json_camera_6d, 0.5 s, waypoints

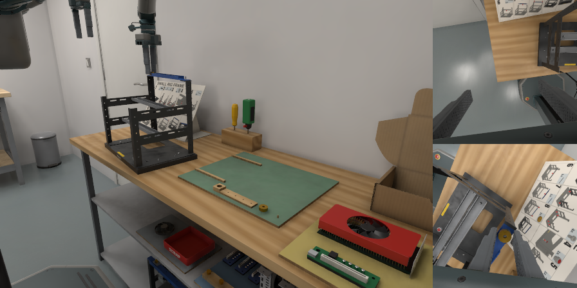R -310 -345 1309, 0 95 31, 45 -28 85, 31. L -634 -524 1325, 0 95 31, 70 22 -68, 128. Base. Camera 1219, 0 -95 -31
{"right": {"position": [-0.310, -0.345, 1.309], "rotation": [-0.895, -0.134, 0.425, 0.445, -0.279, 0.851], "gripper": 0.031}, "left": {"position": [-0.634, -0.524, 1.325], "rotation": [0.711, -0.221, 0.667, 0.703, 0.219, -0.677], "gripper": 0.128}, "base": [0.000, 0.000, 0.000]}

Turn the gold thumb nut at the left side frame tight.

{"right": {"position": [-0.310, -0.345, 1.310], "rotation": [-0.626, 0.245, -0.741, -0.780, -0.187, 0.598], "gripper": 0.031}, "left": {"position": [-0.634, -0.524, 1.325], "rotation": [0.711, -0.220, 0.668, 0.703, 0.219, -0.677], "gripper": 0.128}, "base": [0.000, 0.000, 0.000]}
